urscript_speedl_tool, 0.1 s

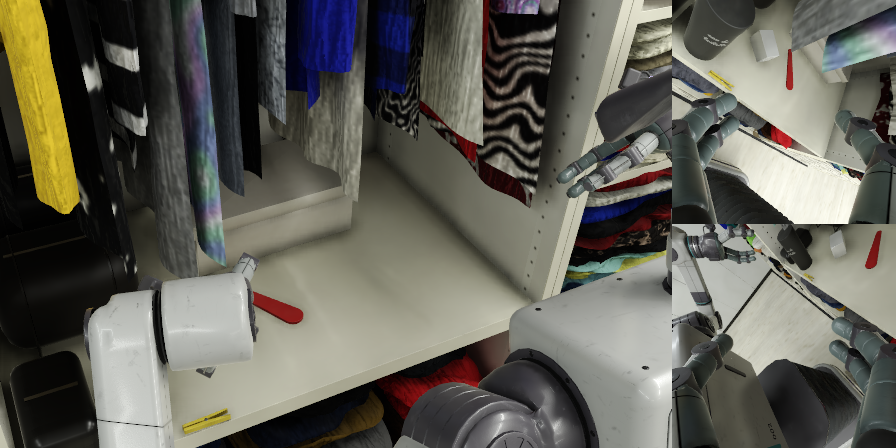R 327 509 789, -80 54 -27, 10 55 83, 90, tips 0 -56 146, 12 50 147, -12 50 147. L -105 610 642, -7 67 74, 42 -66 63, 89, tips 0 56 146, 12 -50 147, -12 -50 147. Camera 910, 2 60 80, 100 -4 0

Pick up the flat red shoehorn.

speedl(in_tool([-0.052, -0.017, 0.037, 0.47, -0.15, 0.97]), a=5) # right
rq_move(106) # right
set_thumb([0.000, 0.028, 0.000]) # right
set_index([0.000, -0.034, 0.000]) # right
set_middle([0.000, -0.034, 0.000]) # right
speedl(in_tool([-0.028, -0.054, 0.081, 0.14, -0.03, -0.88]), a=5) # left
rq_move(107) # left
set_thumb([0.000, -0.023, 0.000]) # left
set_index([0.000, 0.032, -0.040]) # left
set_middle([0.000, 0.032, -0.040]) # left
